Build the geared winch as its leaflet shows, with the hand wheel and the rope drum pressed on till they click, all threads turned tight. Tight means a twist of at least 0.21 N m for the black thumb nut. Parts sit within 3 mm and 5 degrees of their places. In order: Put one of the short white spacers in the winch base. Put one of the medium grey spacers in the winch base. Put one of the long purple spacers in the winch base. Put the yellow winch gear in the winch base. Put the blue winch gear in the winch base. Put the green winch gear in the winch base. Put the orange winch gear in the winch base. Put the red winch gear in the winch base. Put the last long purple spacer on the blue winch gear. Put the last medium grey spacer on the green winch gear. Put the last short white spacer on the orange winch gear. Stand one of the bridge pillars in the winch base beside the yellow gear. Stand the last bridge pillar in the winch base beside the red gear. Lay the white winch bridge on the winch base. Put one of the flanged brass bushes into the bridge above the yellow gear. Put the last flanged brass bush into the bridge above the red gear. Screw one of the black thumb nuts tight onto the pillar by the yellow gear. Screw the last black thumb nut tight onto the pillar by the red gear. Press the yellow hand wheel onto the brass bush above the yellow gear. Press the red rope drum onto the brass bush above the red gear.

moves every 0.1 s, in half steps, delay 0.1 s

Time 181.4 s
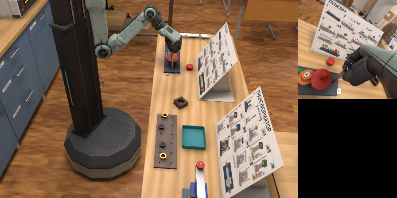C542 R537725613506599508592497460003t519545648i531572650m508560648r486552567e436721609

hold
hold
R500520500
R500542500
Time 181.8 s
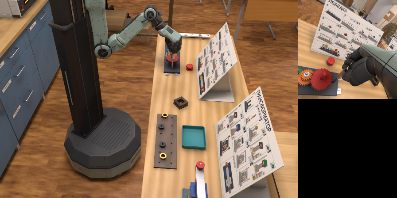C542 R537725613507599508592497460003t519545648i531572650m508560648r486552567e434721609

R500556498
R500560498
R500556500
R500548500
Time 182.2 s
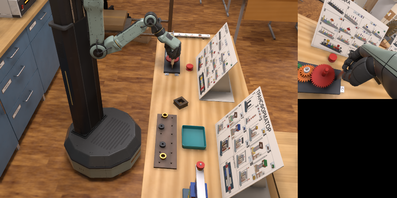C542 R537738612506599508592498460003t519544648i531572650m508560648r486552567e427721608

R500536500
R500524500t504510497i498490497m500501500
R500514500t501503499i499496499
Rt500499500i500501500
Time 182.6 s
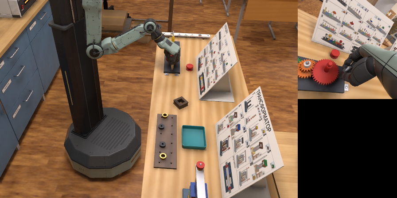C542 R537745612506599508592497460003t519544648i531572650m508560648r486552567e424720607

hold
Rt500499500i500501500m500502501
hold
Rt500497500i500503500m500504500
Rt501493500i499507499m500511500r500498503
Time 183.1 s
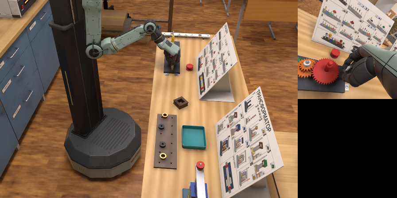C542 R537745612507599508592497460008t519541648i532574651m508562648r486552567e423720607

Rt501492500m500515501r500497507
Rt501495500i500502499r500497508
R500492500t500499500i500498500r500498507
R500462500r500499505
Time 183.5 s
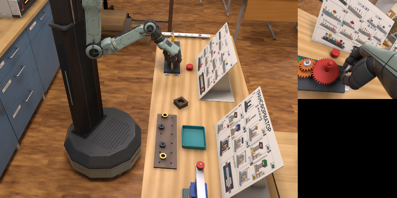C542 R537745612506599508592497460025t520534648i531579649m508577649r486549575e423720607

R503434504498498500500t500497500i500502500m500504500
R508432525498486500500t500494500i500506500m500507500r500500502
R516448546498474502500t500490500i500509500m500510500
R520470562498468502500t500491500i500509500m500509500
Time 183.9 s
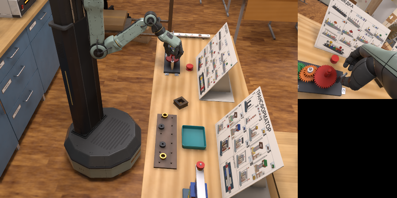C542 R538731618506600507595497469036t519529648i531584650m508584649r486548579e432721608

R524490571500464502500
R524502575500462502500
R524506573498462500500
R522508573500464500500
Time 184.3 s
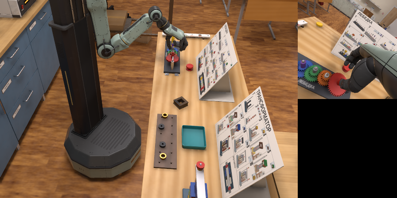C542 R543730632503600507600498494047t519523648i531589650m508590649r486548579e439721609

R522510573500464500500
R524512573500464500500
R524512573500464500500
R522512571500462500500
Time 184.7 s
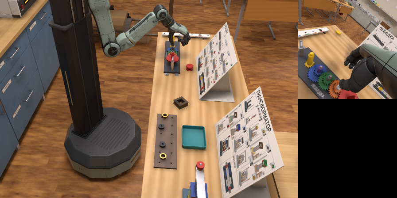C542 R548733650500600506597498524048t519523648i531590650m508590649r486548579e449720613

R522512571500462500500
R524512573500464500500
R524512573500464500500
R522514571500464498500
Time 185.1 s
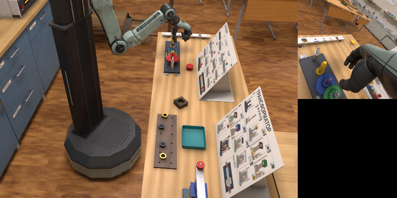C542 R553736666498600504586500551048t519523648i531590650m508590649r486548579e459718617

R522514573500464498500
R524512571500464500500
R522512571500464500500
R522512571502464498500
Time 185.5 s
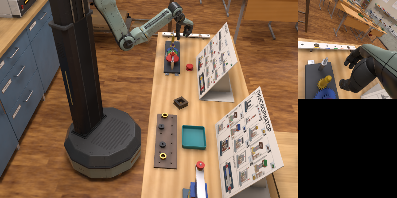C542 R558738682497600502569500573048t519523648i531590650m508590649r486548579e470714624

R522512573502464498500
R524512573500464498500
R524514571500464498500
R522516571502464498500
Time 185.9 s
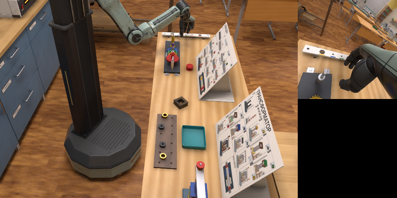C542 R563741698498600500546501589048t519523648i531590650m508590649r486548579e481707631

R522516571502464498500
R522516569500464498500
R521518565500466498500
R518524558502470498500
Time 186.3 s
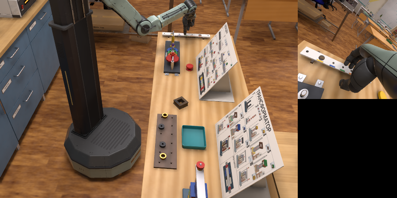C542 R568745713499600499519501598048t519523648i531590650m508590649r486548579e493697641

R514526548502474498500
R508516525502486498500
R503504506502496500500
R500502498502500500500
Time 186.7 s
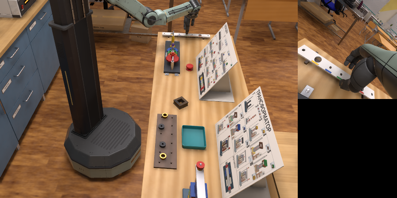C542 R570749720500600499507501600048t519523648i531590650m508590649r486548579e499690646

hold
R500504500
R500512502
R500524502
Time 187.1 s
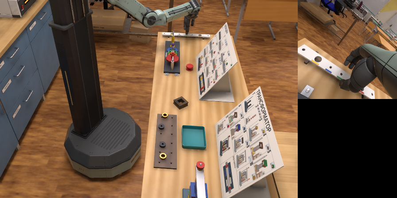C542 R570750720500600500507500600048t519523648i531590650m508590649r486548579e499690646

R500530500
R500530500t500501500i500499500m500499500
R500526500t500505500i500496500m500496500
R500520500
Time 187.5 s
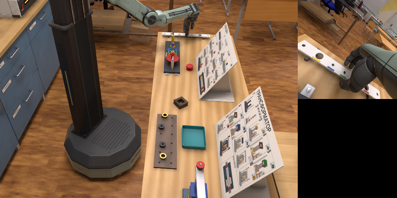C542 R570756720500600500507500600045t519524648i531588650m508588649r486548579e499689646

Ri500496500m500496500
R500502498t500503500i500496500m500496500
Ri500496500m500496500
Rt500503500i500496500m500496500
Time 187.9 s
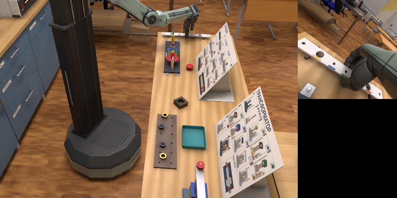C542 R570757720500600500507500600035t520529648i531583650m508583650r486548579e499689646

Rt500503500i500496500m500496500
Ri500499500m500499500
Rt501515497i499494499m500494498r500501498
Rt502526493i498489497m500489496r500500496
R500494500t503529491i498487496m500487495
R500464498500504500500t503529491i498484496m499485495r500500497
